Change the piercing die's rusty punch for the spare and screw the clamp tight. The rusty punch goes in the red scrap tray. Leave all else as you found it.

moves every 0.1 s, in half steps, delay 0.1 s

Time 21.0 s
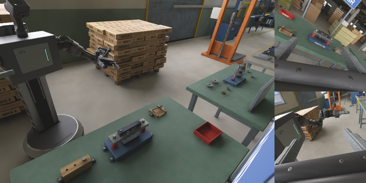C534 R351584419549507587587504451110e263621367 L464611491553507415421467448110e428648597

hold
R500498500 L500498500
R500490500e500492500 L500490500e500492500
R500480500e500480500 L500480500e500482500
R500470500e498470501 L500470500e498470501
R498462501e498460501 L498462501e498462501
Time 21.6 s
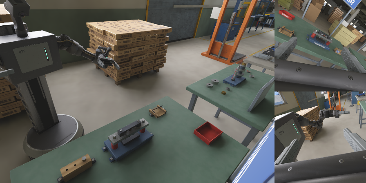C534 R351582419549507587587504451110e263620367 L464609491553507415421467448110e428646597

R500452500e500454500 L498452501e501452502
R500444500e503450498 L498444501e507444500
R500442500e505450497 L500442500e509440499
R500448500e502452499 L500446500e504446500
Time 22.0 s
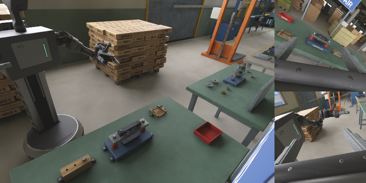C534 R351573419549507587587504451110e264611367 L464601491553507415421467448110e428638597

R500450500e502450499 L500450500e503448501
R500454500e500454500 L500454500e500454500
R498452501e500454500 L500454500e500454500
R500456500e498456501 L500456500e497456499
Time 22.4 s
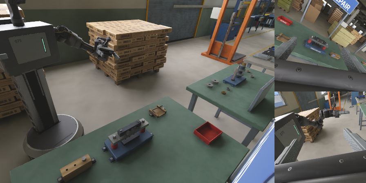C534 R351563419549507587587504451110e264602367 L464591491553507415421467448110e429628597

R500454500e500452500 L500454500e498454501
R500450500e500452500 L500450500e500450500
R498452501e500452500 L500452500e500454500
R501452502e500452500 L500452500e500452500
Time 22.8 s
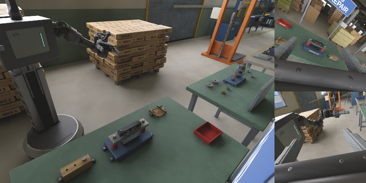C534 R351555419549507587587504451110e264593367 L464582491553507415421466448110e429619597

R501454502e498452501 L500454500e498454501
R500450500e500452500 L500452500e500452500
R500454500e498454501 L500454500e498456501
R500452500e500454500 L498452501e500454500
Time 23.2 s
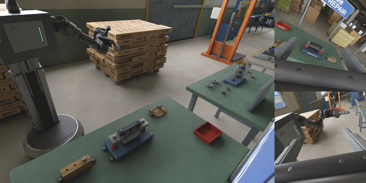C534 R351545419549507587587504451110e264584367 L464573491553507415421467448110e429610597

R500452500e500452500 L500452500e500452500
R498452501e500452500 L500452500e500452500
R500452500e498452501 L500452500e500452500
R500454500e500454500 L498452501e500452500
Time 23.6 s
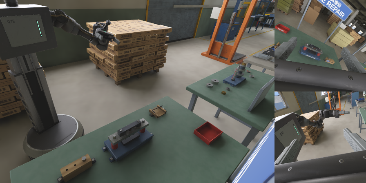C534 R351536419549507587587504451110e264575367 L464564491553507415421467448110e429601597

R500452500e500452500 L500450500e500452500
R500452500e500452500 L500452500e500452500
R500452500e500452500 L500454500e498454501
R500452500e500452500 L500454500e498454501
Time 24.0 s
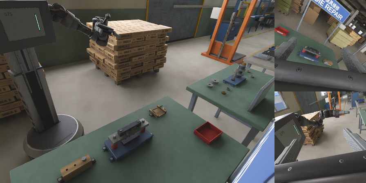C534 R351527419549507587587504451110e264566367 L464554491553507415421467448110e429591597

R498456501e497454502 L501456502e496456500
R498464501e494458501 L500464500e490466499
R500474500e495468503 L498472501e490476499
R500484500e498480501 L500482500
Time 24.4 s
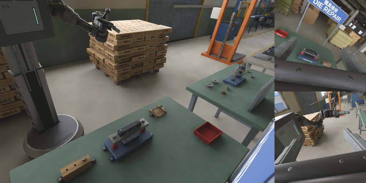C534 R350519419549507587587504451110e264557367 L464546491553507415421467448110e428583598

hold
hold
hold
hold
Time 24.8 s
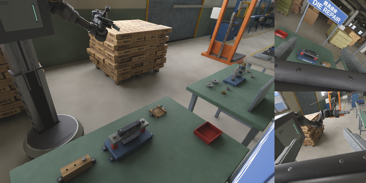C534 R350517419549507587587504451110e263555367 L464544491553507415421466448110e427582597

L498498501
hold
R500498500 B505500504
B516500512
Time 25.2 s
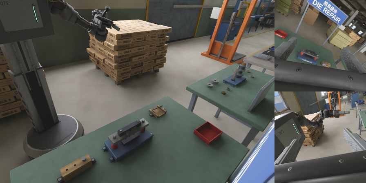C534 R350517419549507587587504451110e263555367 L464544491553507415421467448110e428581597

B530501523
L511506496 B543501533
R518504495 L514508496 B554502540
B561502545
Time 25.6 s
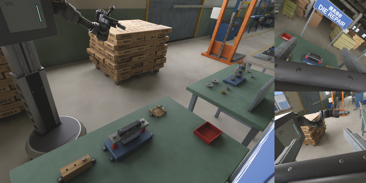C534 R368517415543507590590504457110e281555359 L476544495559507419425467443110e432581598

B564503549
B565503549
B563503547
B557502541
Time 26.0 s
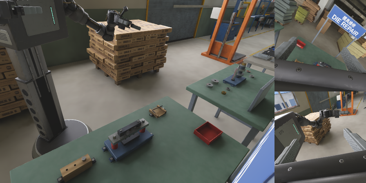C534 R406517411530507595595504470110e326555344 L502544505569507428434467433110e442581602

B548502536
B536501527
B523501517
L488492501 B511500505
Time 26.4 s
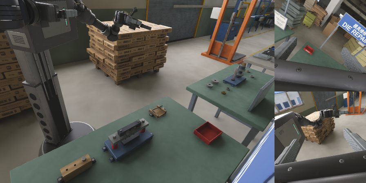C534 R433517411520507598598504479110e362555336 L519545514576508435441466427110e450581605

R484496502 B509500493
R489498498 B519500479
L501500496 B534499465
B547498452
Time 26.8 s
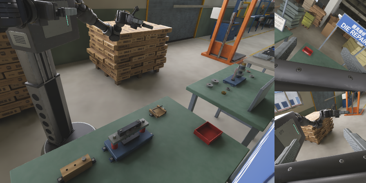C534 R432516408523507597597503476110e365555334 L522543509574506433438467429110e457581602

R520506490 L521510487 B557497441
L511506490 B563497437
B565497435
B564496434
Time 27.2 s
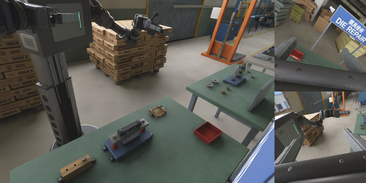C534 R442517387539507592592504461110e361555327 L548545471562507422428466440110e493582577

B561496436
B554497446
B544498458
B532499468
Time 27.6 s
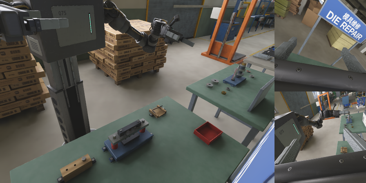C534 R445517365554507584584504445110e354554320 L563545430547507412418466453110e529582542

B517499482
L491494512
L493494513
hold
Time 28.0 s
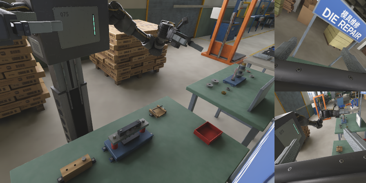C534 R444517359558507581581504442110e352555318 L565544419543507410416467457110e540582529

R504500502 L501500502
hold
R504502495
hold
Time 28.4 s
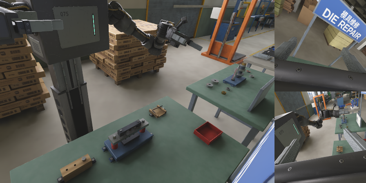C534 R445517360558507581581504442110e352555318 L565544419543507410416466457110e540582530

hold
hold
hold
hold
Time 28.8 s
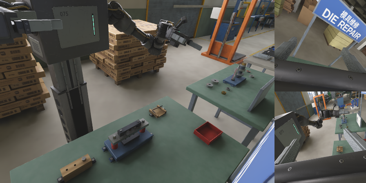C534 R444517360558507581581504442110e352555318 L565544420543507410416467457110e540581530

E500502
E497517
E492542
E488563
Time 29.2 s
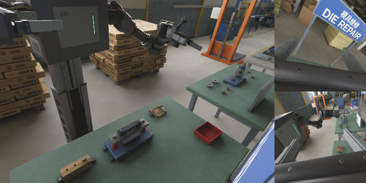C534 R444517360558507581581504442110e352555318 L565544420543507410416467457110e540582530

E487565
E491546
hold
hold
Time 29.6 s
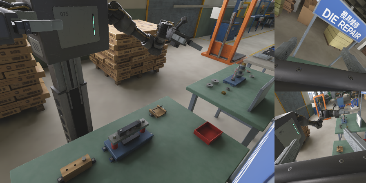C534 R445517360558507581581504442110e352555318 L565544420543507410416467457110e540582530

hold
hold
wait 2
R510512505513500515460
R519528513529500533460
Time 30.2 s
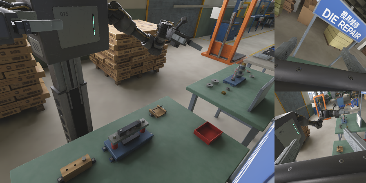C534 R445517360558507581581504442110e352555318 L565544420543507410416467457110e540582530

R534550521551500562460
R546568526565500584460
R556580531571498600460
R557584532570496609460
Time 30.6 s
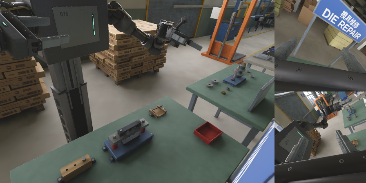C534 R450525363556504583572547449066e357562319 L565544420543507410416467457110e540581530

R557584532566496612467
R556586534560496615500
R556588534551496617500
R556590534545498620500
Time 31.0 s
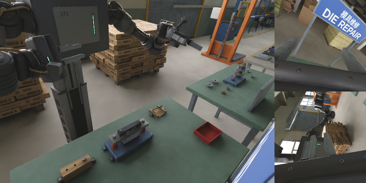C534 R461541370550505586517597484018e369570320 L565544420543507410416467457110e540581530

R556594534535502623500
R557596535528506624500
R557598535519510629500e591468490
R557600535512516630500e592442484
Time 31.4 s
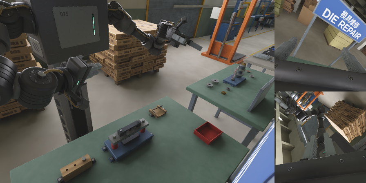C534 R472559376541519589442581509018e385571320 L565544420544507410416467457110e540581530

R556600531501524626500e592422481
R556602531491530624500e604418492
R557606530480540621500e617418504
R559608528469550617500e629418521
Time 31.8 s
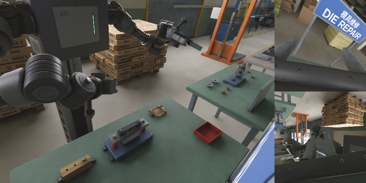C534 R483578383526544586403512523018e403559318 L565544420544507410416467457110e540582530

R559608526460560606500e632422536
R559608526452568597500e641422555
R559606523443576584500e642426575
R561606521434586570500e646430598
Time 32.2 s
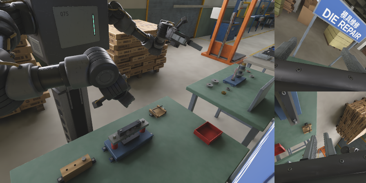C534 R494598388510575565431458559018e428545324 L565544420544507410416467457110e540581530

R562604520427592553500e640444622
R561598519426592537500e634464643
R550578512436576521500e605476637
R536552508454556508500e572488607
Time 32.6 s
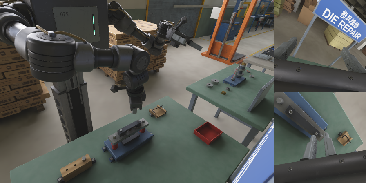C534 R506618391501598522492478597018e455534346 L565544420544507410416467457110e540581529

R517528504474530501500
hold
R499502498497502500500
R498500501500500500500
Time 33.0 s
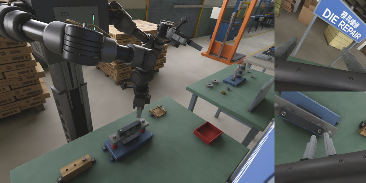C534 R511625392500600500518500598018e465533360 L565544420543507410416466457110e540581530

R500500503
R500506503500508500500
R500520500500522500500
R499534498500534500500
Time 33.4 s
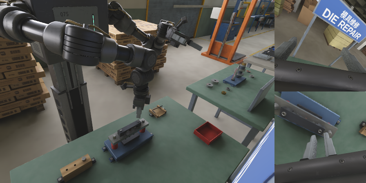C534 R511626392500600500519500598018e465533360 L565544420543507410416466457110e540581530

R499546498500538500500
R500544500500538500500
R500532500500538500500
R500516500500532500500
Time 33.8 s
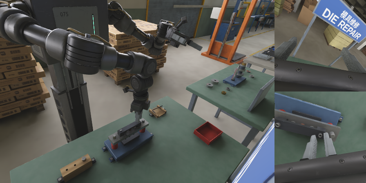C534 R511633392500600500542500591018e465540361 L565544420543507410416467457110e540581530

R500506500
hold
hold
hold
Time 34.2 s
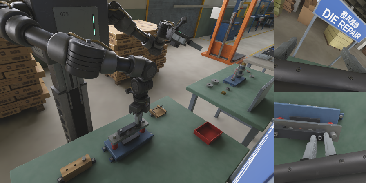C534 R511635392500600500554500584018e464543362 L565544420543507410416467457110e540581530

R500500500502452499482
R499500498502404499500e507468502
R499500498500372500500
R499498498500368500500
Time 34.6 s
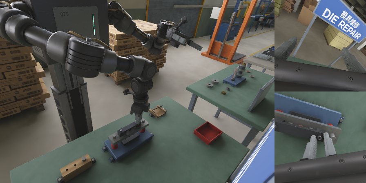C534 R511636392500600500529500596018e465541362 L565544420543507410416466457110e540581530

R500498500500368500500
R500498500500366500500e509464513
R499498498499368498500e509470511
R499498498499366498500e507478508
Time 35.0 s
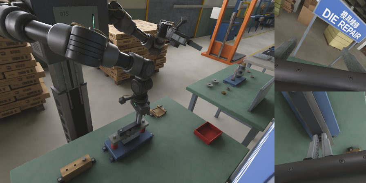C534 R511636392500600500447500585008e466534364 L565544420543507410416466457110e540582530

R499498498499368498500e504492502
R499498498500368500500e503500500
R500498497500368500500e503502500
R500498497500366500500e502506499
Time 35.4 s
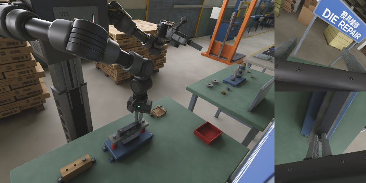C534 R511635392500600500401500514008e467531365 L565544420543507410416467457110e540581530

R500498500499366498500e501498502
R500498500499370498500e501498502
R502498499499368498500e503494503
R502498499500368500500e499504498
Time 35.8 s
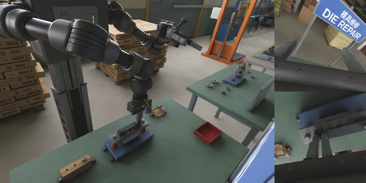C534 R510635392500600500426500433008e467532365 L565544420543507410416467457110e540581530

R502498499500368500500
R500498500500368500500e501496502
R500498500502368499500e497496497
R501498502502366499500e498506494
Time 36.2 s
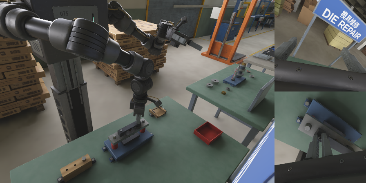C534 R510635392500600500502500400008e467531365 L565544420543507410416467457110e540581530

R503498500500366500500e499498498
R501498502500368500500e501498502 Le502500499
R501498502500368500500e498500501
R501498502502368499500e500500497
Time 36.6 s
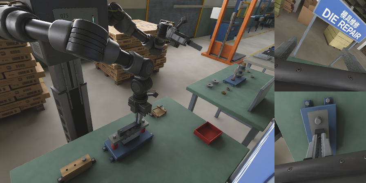C534 R510635392500600500578500437008e467531365 L565545420543507410416466457110e541582529

R501498502502366499500e501494502
R501498502502368499500
R501498502500366500500
R500498500500374500500
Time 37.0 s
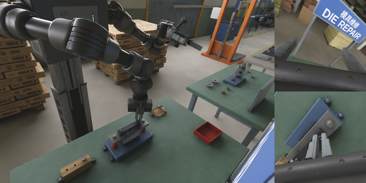C534 R511635392500600500598500518008e467530365 L565544419543507410416467457110e540582530

R500498500500414500500
R500498500500462500500
hold
hold
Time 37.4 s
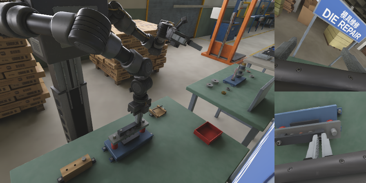C534 R511635392500600500572500570008e469526368 L565544420543507410416466457110e540582530

hold
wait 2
R498496501
hold
hold
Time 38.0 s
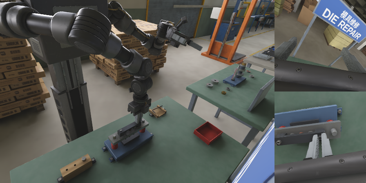C534 R511635392500600500572500570008e469525368 L565544420543507410416467457110e540582530

hold
R498496501500550500510
R498496501500600500508
R500496500500634500500
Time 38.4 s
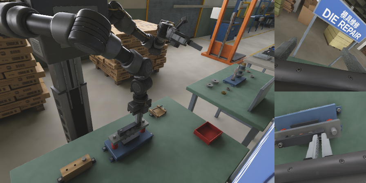C534 R511635392500600500583500556009e469526368 L565544420543507410416466457110e540582530

R499500498500636500500
R499502498500636500500
R500502500500636500500
R500500500500638500500
